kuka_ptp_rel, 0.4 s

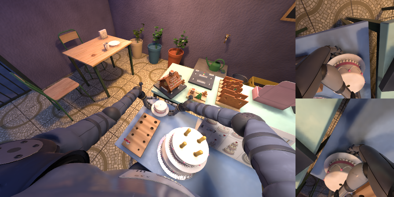R joints 64 19 -112 55 110 -23 135, 627 -43 73, 41 84 -36, -10 -35 -93, 96, tips 15 -20 119, 21 113 120, 4 114 121, -13 115 117, -28 112 97. L joints 43 5 -25 31 55 -63 93, 643 70 73, 16 -92 -36, 0 -36 93, 96, tips 15 20 119, 21 -114 120, 4 -114 121, -12 -115 117, -28 -112 97. Torso joints 801. Base. Head 13 52. Camera 124 17 785, 60 14 -78, 22 -97 0

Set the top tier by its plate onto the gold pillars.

R: PTP_REL {A1 0.07, A2 -1.22, A3 -0.22, A4 -0.90, A5 -0.05, A6 -0.06, A7 0.64}
L: PTP_REL {A1 -0.32, A2 -0.58, A3 -0.36, A4 0.58, A5 -0.50, A6 0.31, A7 1.00}
